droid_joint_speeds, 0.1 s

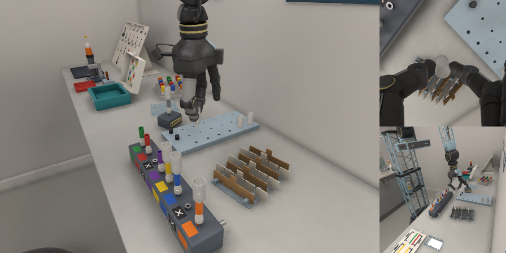R joints 11 62 1 107 6 9 -62, 653 -101 172, 4 3 -100, 71 70 5, 15, tips 0 -21 175, 30 101 174, 0 18 178, -30 95 176. Torso joints 858. Base. Camera 405 -584 434, 37 78 -50, 90 -44 -2

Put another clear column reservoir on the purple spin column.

[0.30, -0.22, 0.05, 0.53, -0.04, -0.31, -0.02, 1.00, 0.000, 0.000, 0.000, 0.000, 0.000, 0.000, 0.000, 0.000, 0.000, 0.000, 0.000, 0.000, 0.000, 0.000, 0.000, 0.00]
